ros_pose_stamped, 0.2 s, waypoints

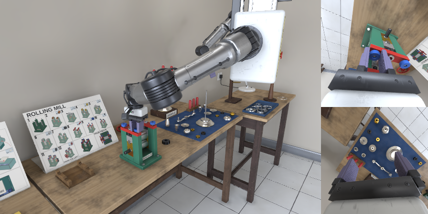R 327 -422 320, -31 -21 -93, -57 82 0, 94. L 445 346 201, 0 0 -100, 100 -5 0, 26. Base. Camera -94 1131 625, 44 -84 -32, -89 -46 -2
right_pose: {position: {x: 0.3266, y: -0.4221, z: 0.3198}, orientation: {x: 0.295, y: -0.936, z: 0.057, w: 0.182}}
right_gripper: {position: 0.0940}
left_pose: {position: {x: 0.4450, y: 0.3459, z: 0.2006}, orientation: {x: -0.724, y: -0.690, z: -0.001, w: 0.000}}
left_gripper: {position: 0.0263}
base: {forward: 0.0000, left: 0.0000, turn_left: 0.000}

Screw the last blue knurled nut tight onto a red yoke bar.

left_pose: {position: {x: 0.4451, y: 0.3460, z: 0.2008}, orientation: {x: -0.865, y: -0.502, z: -0.001, w: 0.000}}
left_gripper: {position: 0.0003}
